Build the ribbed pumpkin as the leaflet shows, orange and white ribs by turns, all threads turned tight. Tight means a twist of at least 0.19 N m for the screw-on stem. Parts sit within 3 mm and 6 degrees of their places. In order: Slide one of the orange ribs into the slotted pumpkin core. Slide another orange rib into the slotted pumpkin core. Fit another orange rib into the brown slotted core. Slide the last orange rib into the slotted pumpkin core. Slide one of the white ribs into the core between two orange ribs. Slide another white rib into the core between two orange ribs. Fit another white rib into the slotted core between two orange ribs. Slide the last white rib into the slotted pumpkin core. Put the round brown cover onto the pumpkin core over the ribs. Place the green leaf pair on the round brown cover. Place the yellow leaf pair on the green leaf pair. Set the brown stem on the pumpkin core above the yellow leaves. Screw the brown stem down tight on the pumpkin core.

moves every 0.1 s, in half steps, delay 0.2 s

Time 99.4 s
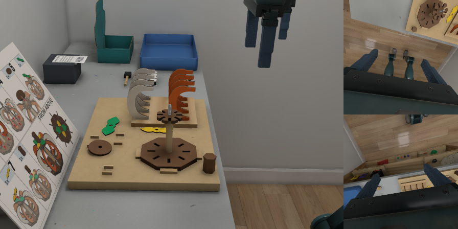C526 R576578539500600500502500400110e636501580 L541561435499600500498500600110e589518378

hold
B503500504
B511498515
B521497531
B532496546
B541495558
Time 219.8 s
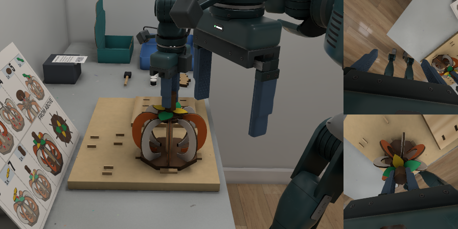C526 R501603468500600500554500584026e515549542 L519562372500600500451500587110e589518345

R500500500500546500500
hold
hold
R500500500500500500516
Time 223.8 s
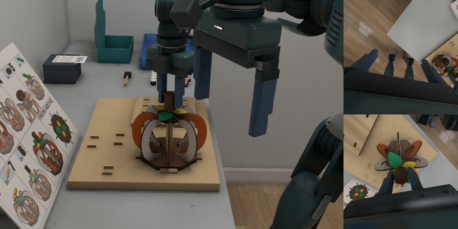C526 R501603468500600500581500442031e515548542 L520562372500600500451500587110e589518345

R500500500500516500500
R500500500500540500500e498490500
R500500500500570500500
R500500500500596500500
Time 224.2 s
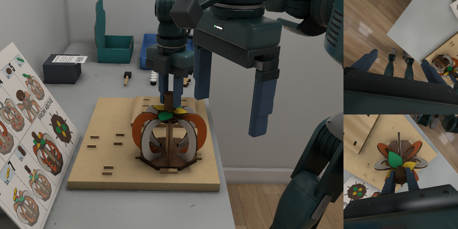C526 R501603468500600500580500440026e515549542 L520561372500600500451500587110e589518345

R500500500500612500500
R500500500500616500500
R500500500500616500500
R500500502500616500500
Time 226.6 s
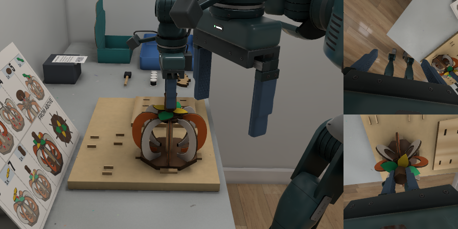C526 R501603468500600500493500600026e515549542 L519562372500600500451500587110e589519345

hold
R502500502500502500518
hold
R500500500500502500500
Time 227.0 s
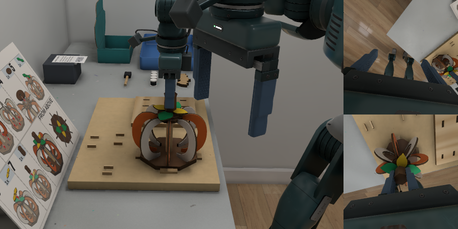C526 R501603467500600500505500600026e515550542 L519562372500600500451500587110e589519345

hold
hold
R500490500
R500478500e500488502
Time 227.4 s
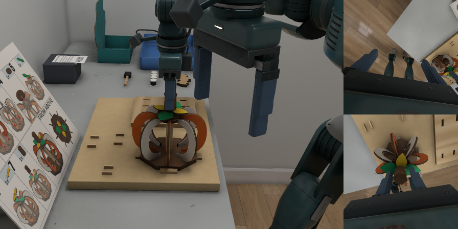C526 R501603468500600500507500600044e515550542 L520561372500600500451500587110e589519345

R500460500e497478497
R502446502e500480498
R503432505e498482502
R508422510
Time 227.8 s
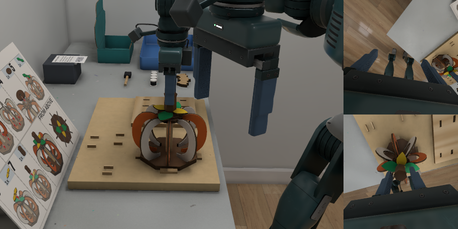C526 R501598468500600500506500600044e515547542 L519561372499600500451500587110e589518345

R517420523
R524418534
R530438542
R534466544
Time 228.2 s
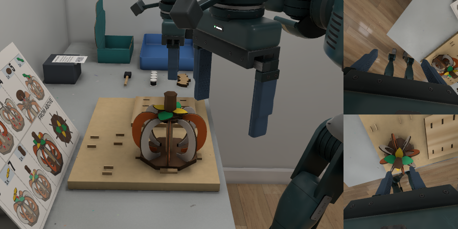C526 R503583470500600500507500600044e516543543 L519562372500600500451500587110e589519345

R529492537
R518506527
R509508514
hold
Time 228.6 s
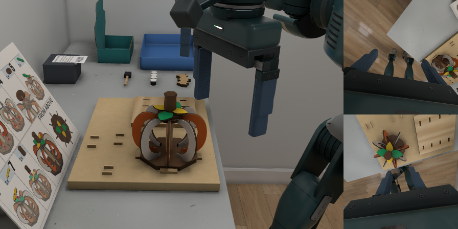C526 R509574478500600500507500600044e521541550 L520561372500600500451500587110e589519345

hold
hold
hold
hold
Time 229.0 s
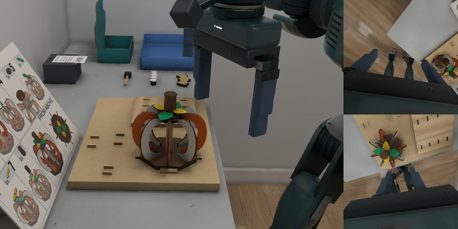C526 R511575480500600500507500600044e522541552 L520561372500600500451500587110e589519345

hold
hold
hold
hold
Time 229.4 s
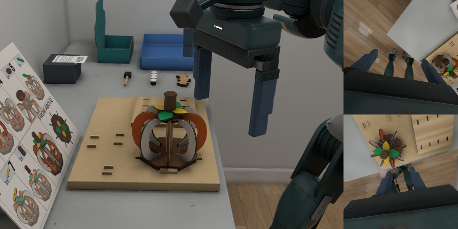C526 R511575480500600500507500600044e522541552 L520561372500600500451500587110e589519345

hold
hold
hold
hold
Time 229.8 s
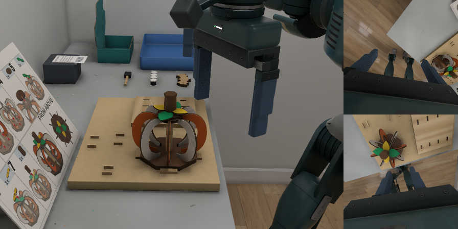C526 R511575480500600500507500600044e522541552 L520561372500600500451500587110e589519345

done
